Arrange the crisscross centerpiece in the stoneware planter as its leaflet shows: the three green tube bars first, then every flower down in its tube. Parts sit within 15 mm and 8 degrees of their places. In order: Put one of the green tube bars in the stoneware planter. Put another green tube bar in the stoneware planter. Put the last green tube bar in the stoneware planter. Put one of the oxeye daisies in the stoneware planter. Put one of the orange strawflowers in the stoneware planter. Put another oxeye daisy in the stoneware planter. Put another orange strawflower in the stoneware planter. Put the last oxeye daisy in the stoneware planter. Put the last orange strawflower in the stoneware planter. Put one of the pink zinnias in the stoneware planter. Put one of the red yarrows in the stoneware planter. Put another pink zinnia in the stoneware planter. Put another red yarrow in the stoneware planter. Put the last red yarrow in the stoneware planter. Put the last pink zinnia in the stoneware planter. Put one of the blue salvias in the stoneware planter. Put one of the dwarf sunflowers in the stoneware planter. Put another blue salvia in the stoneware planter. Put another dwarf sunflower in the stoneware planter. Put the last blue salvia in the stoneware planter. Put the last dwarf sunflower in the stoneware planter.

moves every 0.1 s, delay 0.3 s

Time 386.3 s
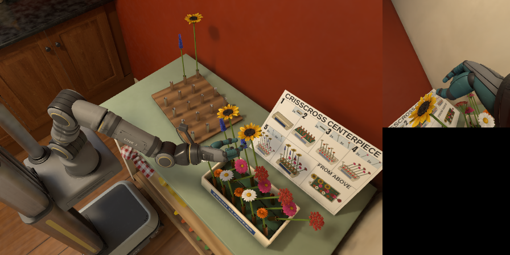C555 R529664354586508551550464421011t513523605i513556605m505537561e408645372

R474499570500500500500
R474500571
R474500571
R474500571
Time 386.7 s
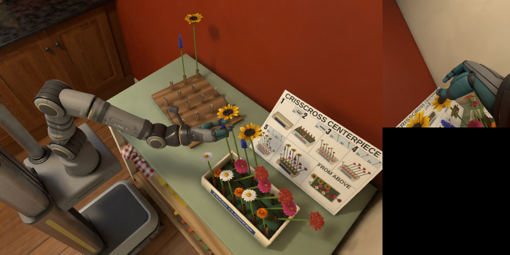C555 R522661371586508551550464421011t513523605i513556605m505537562e398641377

R474500572
R474501572
R474501572
R474501571
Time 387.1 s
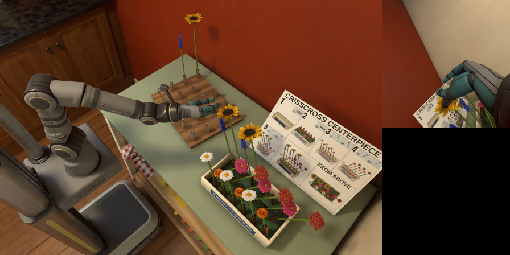C555 R513661393586508551550464421011t513523605i513556605m505537562e389640382

R474500571
R474500571
R474500571
R474500571
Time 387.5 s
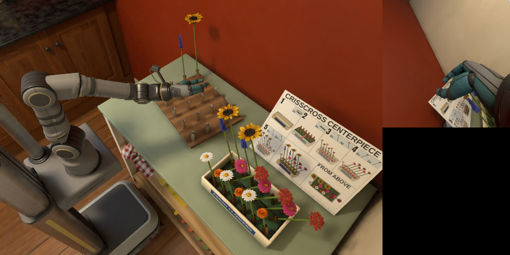C555 R505661416586508551550464421011t513523605i513556605m505537562e385639384

R474501571
R475500570
R477501563
R481500552
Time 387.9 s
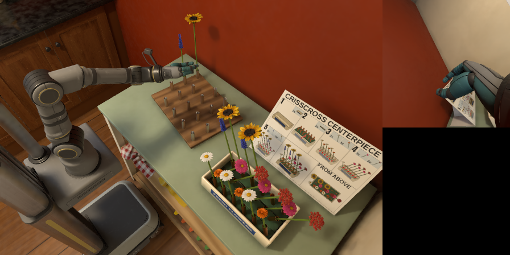C555 R496661438586508551550464421011t513523605i513556605m505537562e388640386

R486501537
hold
R497500509
hold
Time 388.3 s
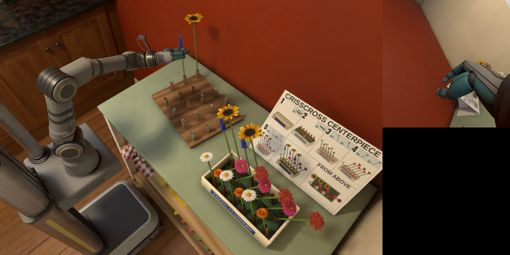C555 R489661457586508551550464421011t513523605i513556605m505537562e395641391

hold
hold
hold
hold
R502500499
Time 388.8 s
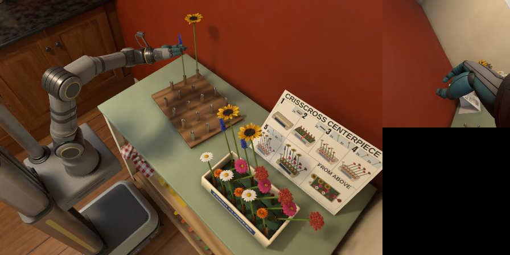C555 R487661461586508551550464421011t513523605i513556605m505537562e398642393

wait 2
R502501499
R505505501499499503500
R510515504497497507500
R517527509495495513500
R522540514493491520500
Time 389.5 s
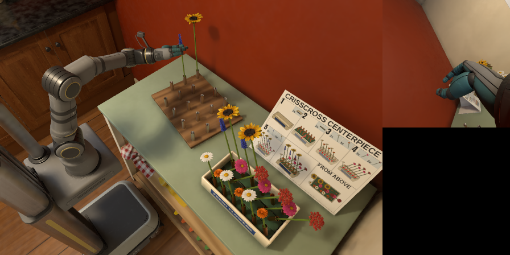C555 R488661461586508551550464421011t513523605i513556605m505537562e398642393

R525552519491487525500
R524562523491482529500e516506505
R520567528491477531500e517508507
R514569532493472532500e518509508
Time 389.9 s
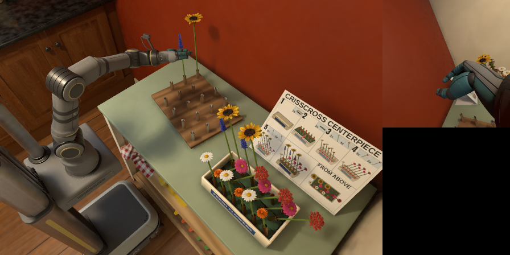C555 R493670464580523555560468426011t513523605i513556605m505537562e400643394

R507565536496468530500e520511509
R501557539500465527500e520512510
R495545539505462522500e520513511
R491532538509461517500e520514511
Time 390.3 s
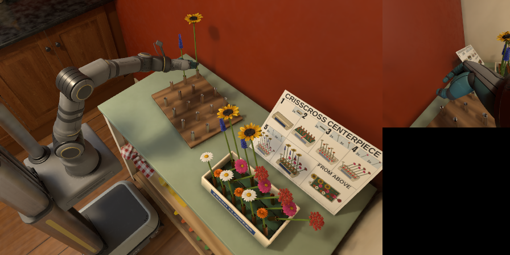C555 R498692473553551568583485446011t513523605i513556605m505537562e406646396

R488518534513462511500e519514510
R487506529515464505500e518515510
R488495524518467500500e516514510
R490487518519470496500e514514510
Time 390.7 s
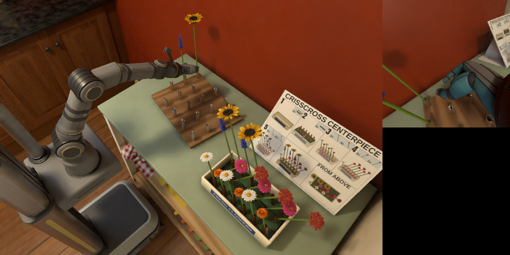C555 R496706485515557581597507478011t513523605i513556605m505537562e413650399

R491484512518475494500e512513509
R492484507516480493500e510511507
R494486504514485493500e508509506
R495488502510489495500e506506504
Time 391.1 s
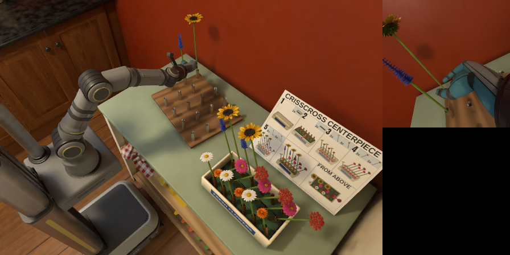C555 R490706494478540589598510520011t513523605i513556605m505537562e418654402

R498493500506494497500e504504503
R499496500503497499500
hold
hold
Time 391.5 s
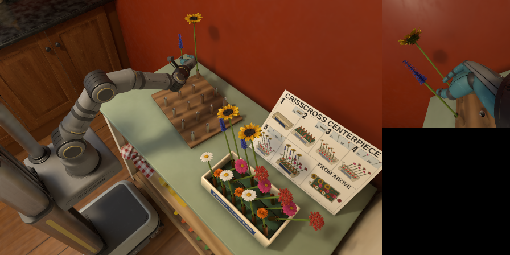C555 R488701496465530589593499537011t513523605i513556605m505537562e420657404

hold
R498501507
R495502514
R492503520
R491503522
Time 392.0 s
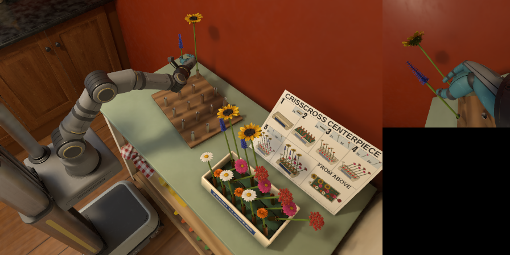C555 R488701496464528589593498538011t513523605i513556605m505537562e421658405

R491502522
R493502520
R495502514
hold
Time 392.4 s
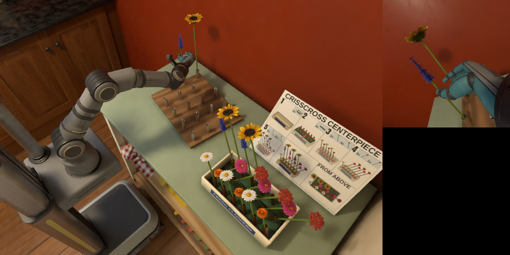C555 R485702501464528589592498538011t513523605i513556605m505537562e421659407

R499500502
Rt500504500i500497500
Rt500506500i500495500
Rt500506500
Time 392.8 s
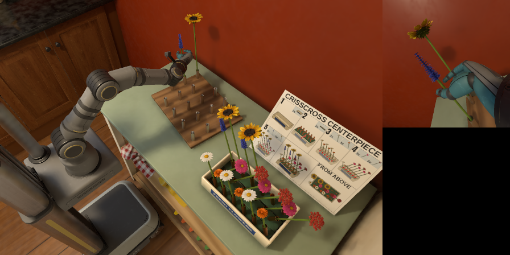C555 R484702506464528589592498538011t513523605i513556605m505537562e421660409

Rt500506500i501495500
Ri501495500
Rt500503499i500498499
Rt500505498i500495498m500500498
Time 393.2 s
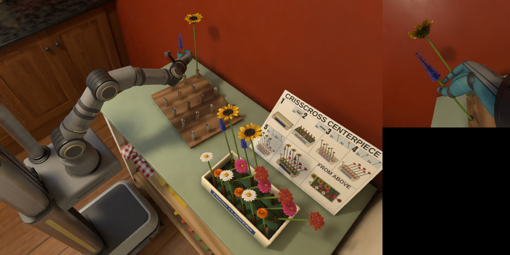C555 R483702506464528589593498538004t513528605i513552605m505537562e421660409

Rt500502499i500499499m500499500
R500499500t500504499i501496500m500500499
R500495500m500500498
R500491501
